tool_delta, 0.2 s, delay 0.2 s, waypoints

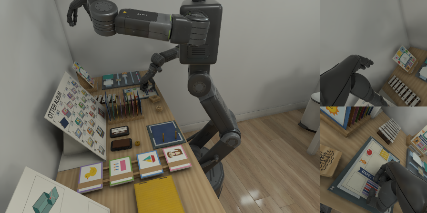R -107 614 1157, 12 99 3, -97 12 -23, 9, tips 17 29 106, 18 63 106, 6 44 74, -10 40 65, -21 39 59. L -396 151 1054, 0 100 5, 98 1 -19, 96, tips 15 12 123, 21 -106 124, 4 -106 125, -13 -107 122, -28 -104 102. Base. Camera 1419, -3 54 84, 100 5 0

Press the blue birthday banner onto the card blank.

R500497490501500500502t500501500i499502502m500500500r500500501l500500501 L500499500500500499500 B500500500
